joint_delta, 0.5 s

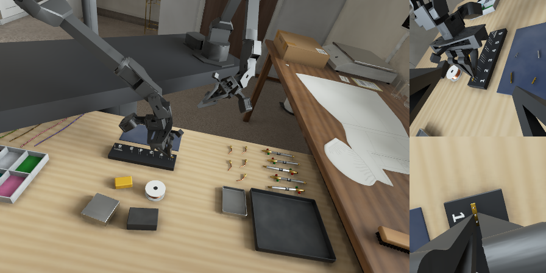R joints 51 49 78 -7 37 -169, 426 -41 39, 23 17 -96, 71 -71 4, 3. L joints 27 30 118 99 55 -19, 379 119 153, 0 -91 -41, -58 34 -74, 66. Camera 820 -384 558, -49 61 -63, 65 73 21

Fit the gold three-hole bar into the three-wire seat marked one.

R500514497499486504497
